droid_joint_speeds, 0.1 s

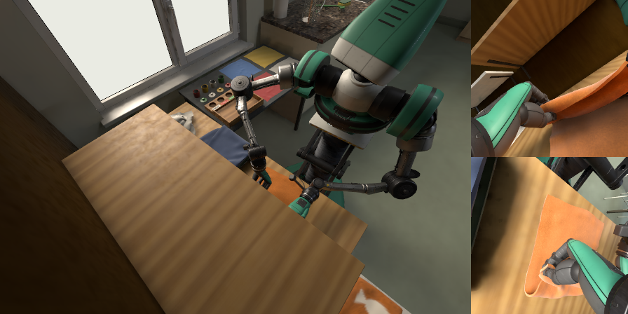R joints 82 52 -92 105 79 -62 -103, 508 -157 38, 66 -3 -75, -66 46 -60, 0, tips 15 41 125, 21 49 125, 5 51 125, -12 47 122, -28 49 110. L joints 25 25 -55 102 -55 -52 85, 565 38 54, 74 -4 -67, -67 2 -74, 0, tips 15 -39 125, 21 -52 126, 2 -49 127, -13 -47 122, -28 -49 110. Torso joints 226. Base. Camera 879 112 949, -41 -41 -81, -65 76 -6

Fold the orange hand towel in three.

[0.00, 0.00, 0.00, 0.00, 0.00, 0.00, 0.00, 1.00, 0.000, 0.000, 0.000, 0.000, 0.000, 0.000, 0.000, 0.000, 0.000, 0.000, 0.000, 0.000, 0.000, 0.000, 0.000, 0.00, 0.00, 0.00, 0.00, 0.00, 0.00, 0.00, 1.00, 0.000, 0.000, 0.000, 0.000, 0.000, 0.000, 0.000, 0.000, 0.000, 0.000, 0.000, 0.000, 0.000, 0.000, 0.000, 0.000, 0.000, 0.000, 0.00]
